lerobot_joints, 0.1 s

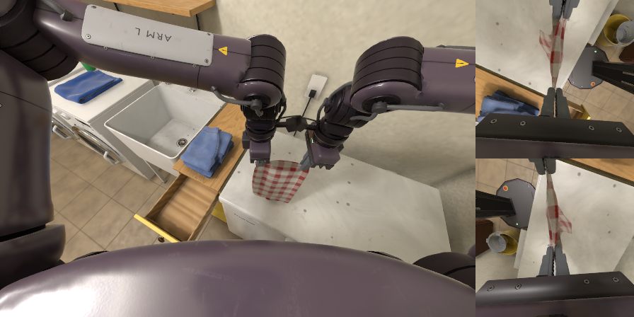R joints 133 54 -120 131 -76 22 80, 370 -199 1142, 0 5 -100, 99 -11 -1, 3. L joints 119 8 -104 105 -66 25 94, 384 -69 1143, -1 -11 -99, -99 11 0, 3. Torso joints 844. Base. Head 0 56. Camera 127 -2 1543, 56 0 -83, 0 -100 0
{"right_j1.pos": 132.9, "right_j2.pos": 54.2, "right_j3.pos": -120.4, "right_j4.pos": 130.9, "right_j5.pos": -75.7, "right_j6.pos": 22.4, "right_j7.pos": 79.6, "right_grip.pos": 3, "left_j1.pos": 119.0, "left_j2.pos": 7.6, "left_j3.pos": -103.6, "left_j4.pos": 104.9, "left_j5.pos": -66.3, "left_j6.pos": 24.8, "left_j7.pos": 94.3, "left_grip.pos": 2, "t1.pos": 844.1, "forward.pos": 0.0, "left.pos": 0.0, "turn_left.pos": 0.0, "pan.pos": 0.0, "tilt.pos": 56.0}

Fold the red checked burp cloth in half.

{"right_j1.pos": 132.9, "right_j2.pos": 54.2, "right_j3.pos": -120.4, "right_j4.pos": 130.9, "right_j5.pos": -75.7, "right_j6.pos": 22.4, "right_j7.pos": 79.6, "right_grip.pos": 4, "left_j1.pos": 119.0, "left_j2.pos": 7.6, "left_j3.pos": -103.6, "left_j4.pos": 105.0, "left_j5.pos": -66.3, "left_j6.pos": 24.8, "left_j7.pos": 94.2, "left_grip.pos": 3, "t1.pos": 844.1, "forward.pos": 0.0, "left.pos": 0.0, "turn_left.pos": -0.1, "pan.pos": 0.0, "tilt.pos": 56.0}
